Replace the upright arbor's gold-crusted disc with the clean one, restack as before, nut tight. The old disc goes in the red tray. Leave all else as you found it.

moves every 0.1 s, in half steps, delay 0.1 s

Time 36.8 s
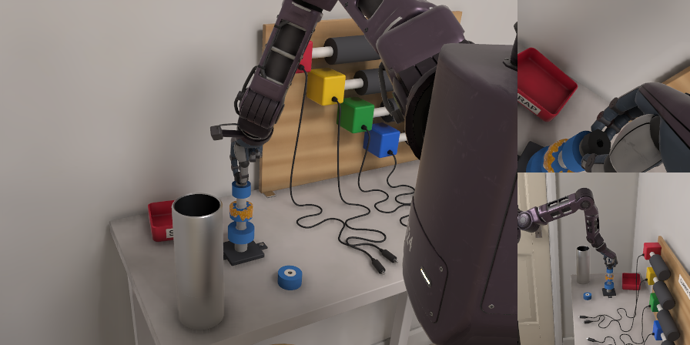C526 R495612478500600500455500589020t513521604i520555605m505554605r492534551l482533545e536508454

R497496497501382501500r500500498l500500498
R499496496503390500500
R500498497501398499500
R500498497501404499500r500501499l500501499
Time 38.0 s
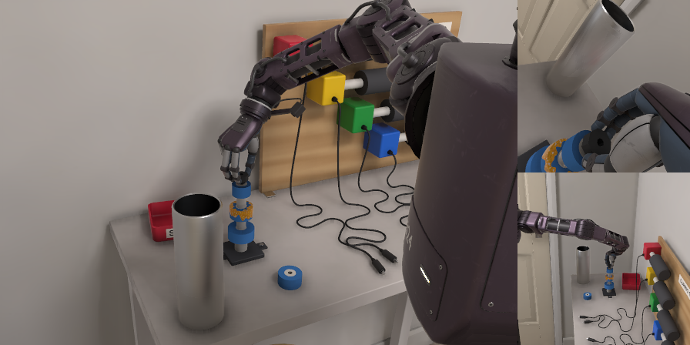C526 R495611478500600500436500423021t513522604i520555605m505555605r492535547l482535543e556537463

Rt500497500i500503500m500503500
R500498497t500495500i500506500m500506500
Rt500495500i500506500m500506500r500500502l501499502
Rt500498500i500503500m500504500r500499505l501499504
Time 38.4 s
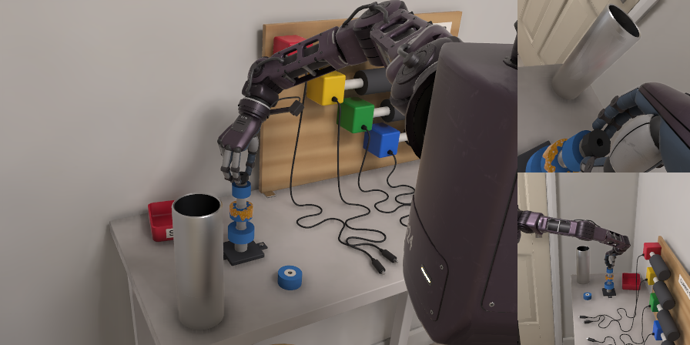C526 R495611478500600500440500420030t513518604i520560605m505560605r492534548l481534543e555538463

Rm500501500
R500498497500528500500
R499498496500572500500r500500502l500500501
R502500496500606500500l500500501
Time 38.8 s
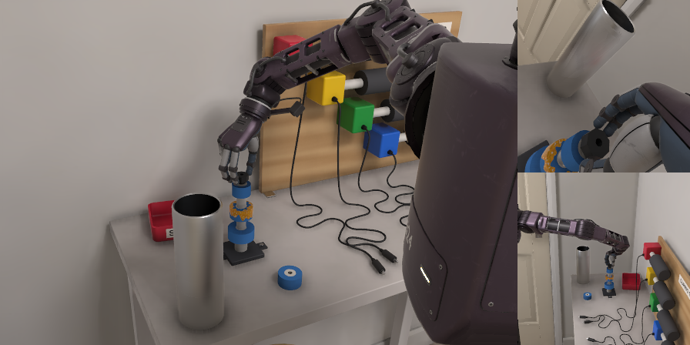C526 R495611478500600500424500435033t513516604i520562605m505562605r492533553l482533547e558534462

R502498496500618500500r500500502l500500501
R501498499500612500500l500500501
R499498499500600500500l500500501
R496498498501590501500l500500501
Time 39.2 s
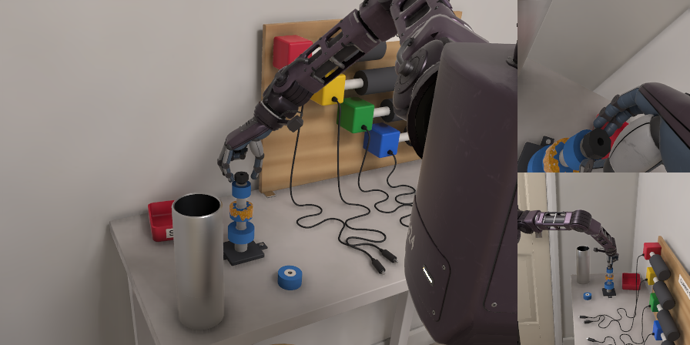C526 R496611478500600500400500497033t513516604i520562605m505562605r492533555l482533548e562523461

R495498497500596503500l500500501
R496498498501608501500l500500501e410450481
R499500499501616499500
R503502500501620499500
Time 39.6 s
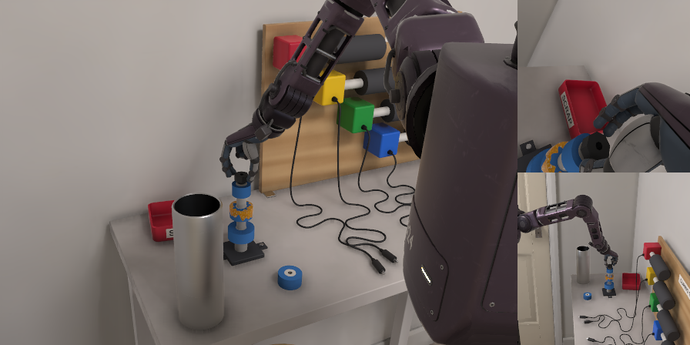C526 R495611478499600500429499571033t513516604i520562605m505562605r492533555l482533549e545509456

R503502500500620500500e422500484
R503500500500618500500
R501500499500618500500e433518488
R503500497499618499500
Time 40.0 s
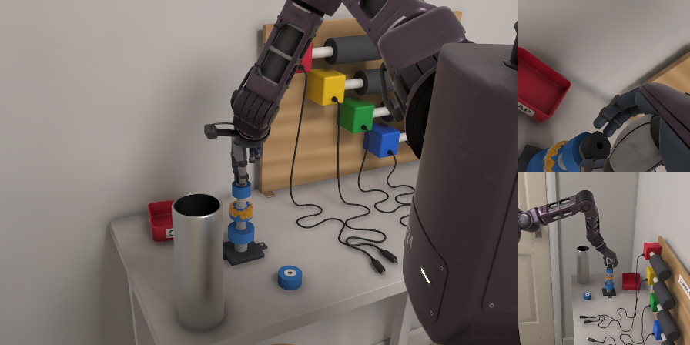C526 R495611478499600501495499600033t513516604i520562605m505562605r492533555l482533550e533510454

R502500496499620499500e447532491
R502498496500616500500e450530489
R500498494500594500500
R500498494499566501500t500504500i500496500m500496500e472518493
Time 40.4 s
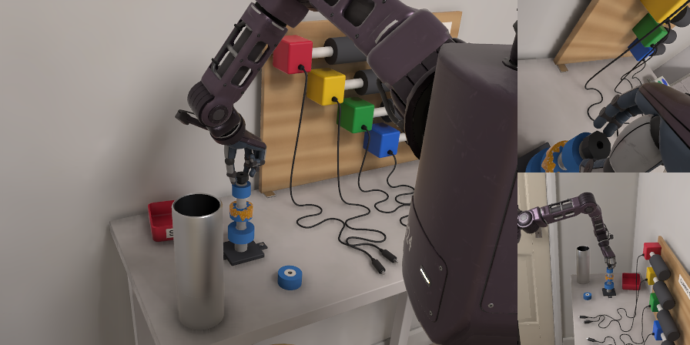C526 R495611478500600501570499572033t513516604i520562605m505562605r492533555l482533550e522515452

R502500496499536501500t500505500i500495500m500495500
R503498497500518500500t500505500i500495500m500495500e482502492
R503498497500508500500t500504500i500495500m500494500
R501498499500500500500t500499500i499495500m500494500
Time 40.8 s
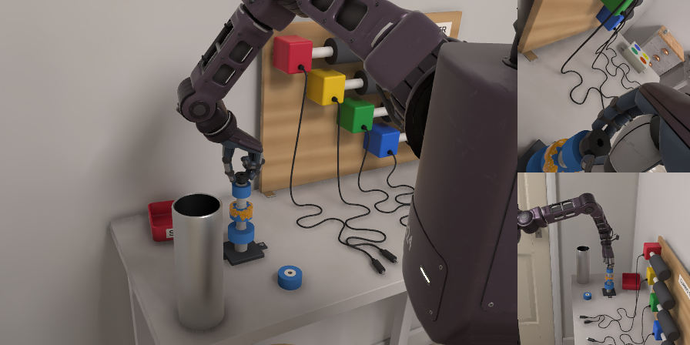C526 R495611478500600500585500552023t513521605i521557606m505557606r492533555l482533550e517517450

R501500499500464500500t500501500i499499500m500498500
R501498499500420500500t500509498i499497499m500496498r500500499
R500498497500390500500t501517496i499494498m500495497r500500498l501500498e523458496
R500498497500382500500t501520494i499492497m500492496r500500497
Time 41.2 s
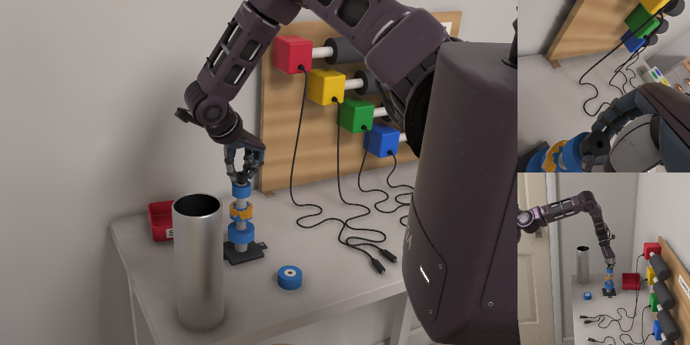C526 R495611478500600500562500579022t513521605i520555605m505555606r492533555l482533550e519514450

R500498497500380500500
R500498497500382500500i499491497m500491496r500500498l500500498e560482516
R500500497500382500500i499491498r500500498
R500498497501382501500r500500498l500500498e585500526
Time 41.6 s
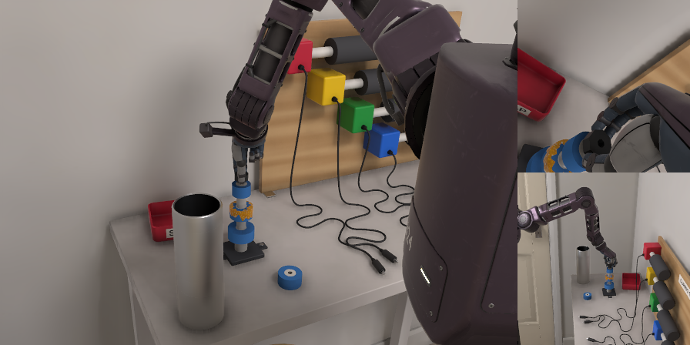C526 R495611478500600500483500598020t513522604i520555605m505555605r492533552l482533547e527507451

R499498499501382501500r500500498l500501498
R500498497501382501500
R500500497501390501500r499501498l500501498
R501500499501400499500
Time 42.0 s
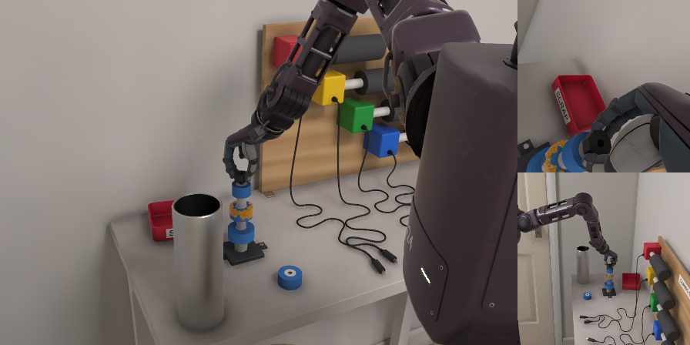C526 R495611478499600500416500554020t513522604i520554605m506555605r492533550l482534545e546509456

R501500499501408499500
R499500499501398499500e560578516
R499500499500388500500r500501499l500501499
R499496499500380500500
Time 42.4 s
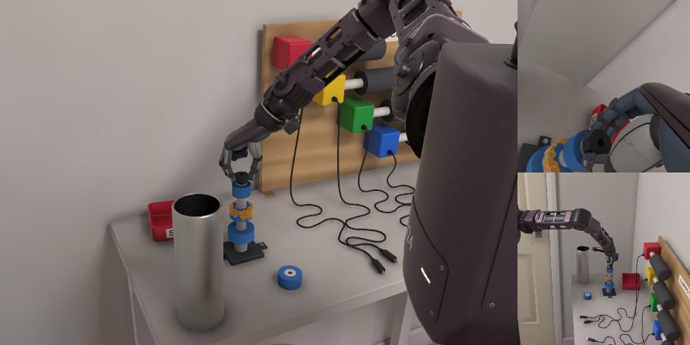C526 R495612478500600501401501487020t513523604i520555606m506556605r491534548l482534544e562522460

R499496499500388500500
R499496499500416500500
R500496497499446499500
R500490497500474500500
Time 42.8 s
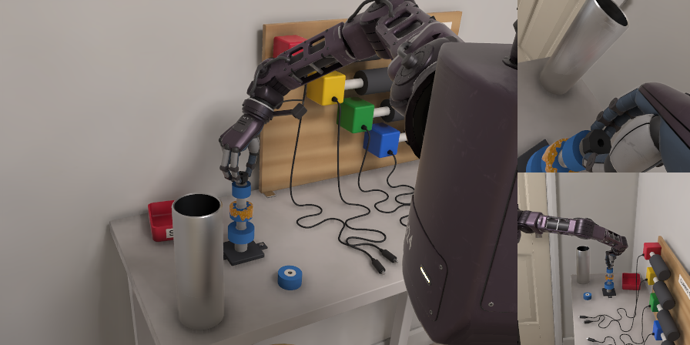C526 R495611478500600500434500425020t513523604i520555606m506556605r492535547l482535543e556536463

R500486497500492500500
hold
hold
hold
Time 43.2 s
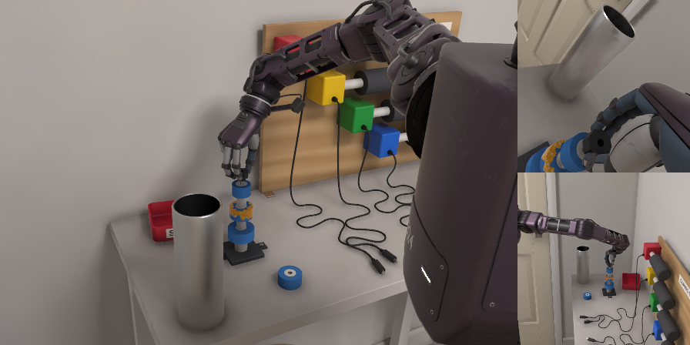C526 R496610478500600500437500422020t513523604i520555606m506556605r492535547l482535543e556536463

R499476499
R500454497
R506442495500508500500
R513448491500518500500
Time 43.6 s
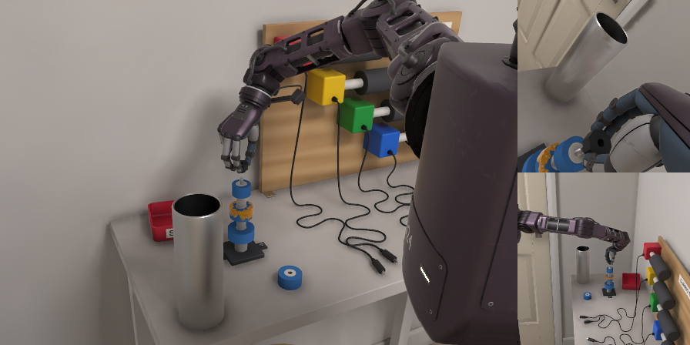C526 R496603478500600500436500424020t513523604i520555606m506556605r492535547l482535543e558533462

R525476489500538500500
R536510484500558500500
R545532481500570500500
R548538482500572500500
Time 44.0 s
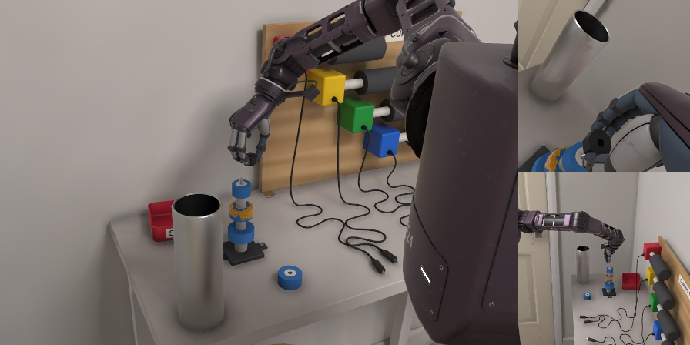C526 R501602476500600500416500445020t513523604i520555606m506556605r492535547l482535543e565524460

R548540482500574500500t502518495m499490497r500501499
R548540482500574500500
R546540483501574501500
R546540483501574501500
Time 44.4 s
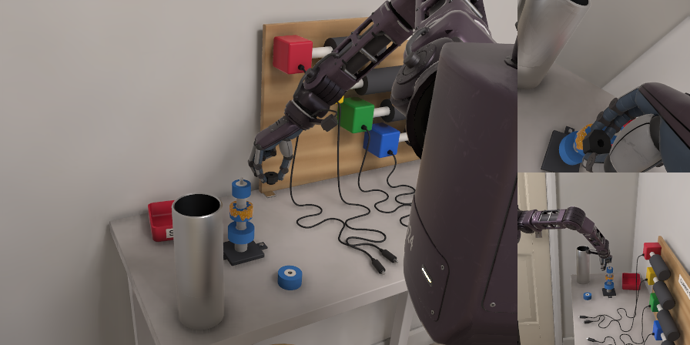C526 R512611472500600500400500501020t513522604i520555605m505556606r492536547l482535543e575517456

R545542481500574500500
R548542482501574499500e520520498
R545546481501574499500
R544552483501572499500
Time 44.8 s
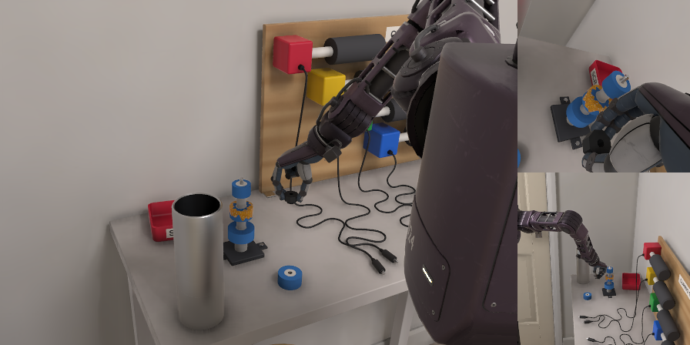C526 R522620468500600500414500551020t513522604i520555605m505555606r492536547l482535543e581521456

R538570485500560500500
R529588490501546499500
R514596495501528499500e432570529
R506594498501514499500e408560529
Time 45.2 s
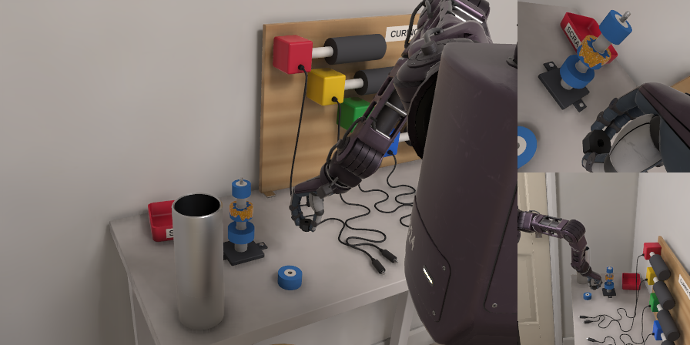C526 R528634466500600500435500576020t513522604i520555605m505555606r492536547l482535543e578531458

R500586497e403556520
R499574496
R499554496
R500534497
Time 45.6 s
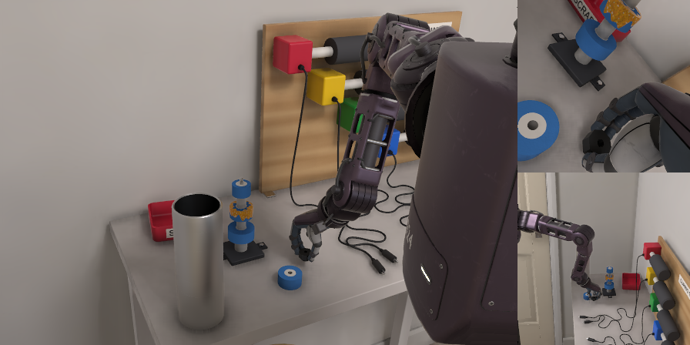C526 R528651466500600500437499578020t513522604i520555606m505555606r492536547l482535543e560543462

R501516499
hold
hold
R500502497
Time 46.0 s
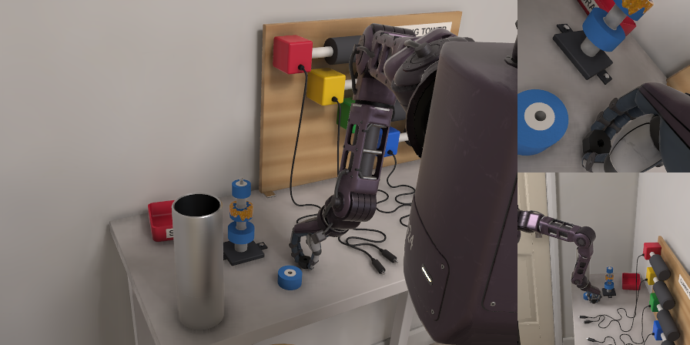C526 R529654466500600500437499578020t513522604i520555605m505555606r492536547l482535543e555546462

R499504499
hold
hold
Rt501514496i499493498m500493497
R499500499t500505499i500498499m500498499
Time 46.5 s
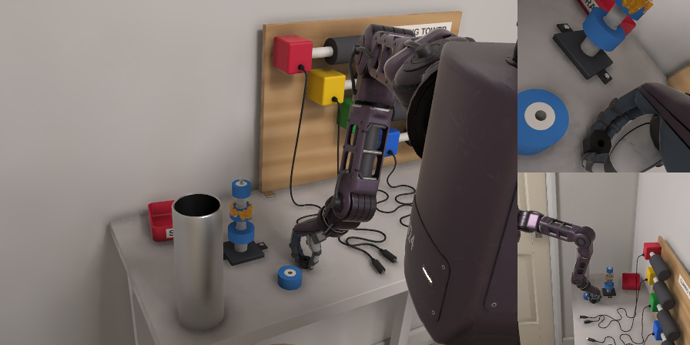C526 R529654466500600501438499578020t513522604i520554605m505555606r492536547l482535543e555547462

Rt500499500i500501500m500501500
R500498497i500501500
R499480496t500498500i500503500m500503500
R497456497t500496500i500506500m500505500
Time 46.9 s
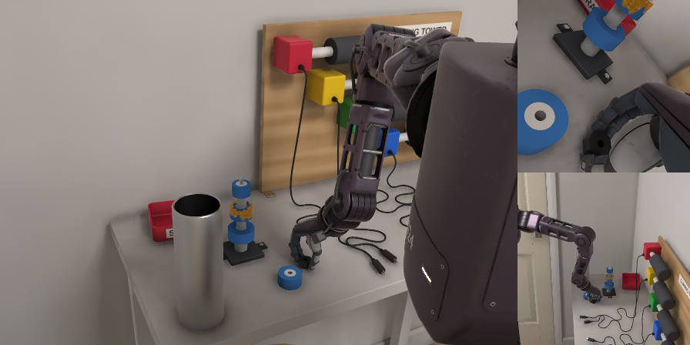C526 R529653466500600500438500578024t513520605i521556605m505557606r492536547l482535543e556546462

R494432500t500484500i500516500m500515500r500498502l500499501
R493414501t500488500i499513500m500513500r500498505l500498504
R484408503500502500500m500508500r500499504l500499503e559432488
R474408507500504500500r500500503l501499505e542434487
